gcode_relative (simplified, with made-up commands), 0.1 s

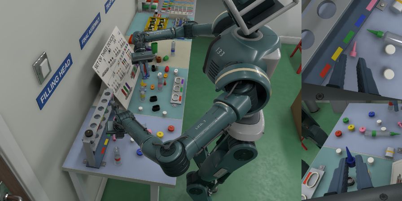R 436 -152 169, -34 77 -54, 90 43 4, 14. L 520 177 77, 35 -35 -87, -90 -38 -21, 19. Base. Camera 243 897 991, 11 -72 -69, -99 -16 0

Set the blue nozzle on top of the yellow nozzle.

T1 G91 G1 X5.6 Y2.2 Z-4.6 A-0.2 B0.0 C0.1 S9.6
